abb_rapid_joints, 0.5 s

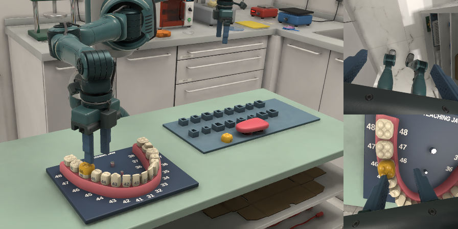R joints 91 127 -85 59 -93 95 151, -23 -772 88, 0 0 -100, 61 79 0, 44. L joints 98 32 -84 98 -81 99 -113, 454 112 159, 0 0 -100, 0 -100 0, 110. Torso joints 359. Base. Camera 28 -1645 560, 12 91 -39, 99 -11 5
T_ROB_R: MoveAbsJ [90.9,126.6,-85.0,59.4,-93.4,95.0,150.5], vmax, fine, tool0;
T_ROB_R: g_MoveTo 43.5;
T_ROB_L: MoveAbsJ [98.4,32.0,-84.0,98.0,-81.4,99.3,-112.9], vmax, fine, tool0;
T_ROB_L: g_MoveTo 110.0;
Set_torso [359.0];
Set_base [0.0,0.0,0.0];

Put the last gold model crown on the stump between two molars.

T_ROB_R: MoveAbsJ [91.4,126.8,-84.5,81.9,-91.9,97.0,151.0], vmax, fine, tool0;
T_ROB_L: MoveAbsJ [98.9,31.9,-83.7,97.7,-81.0,99.8,-113.0], vmax, fine, tool0;
Set_torso [353.7];
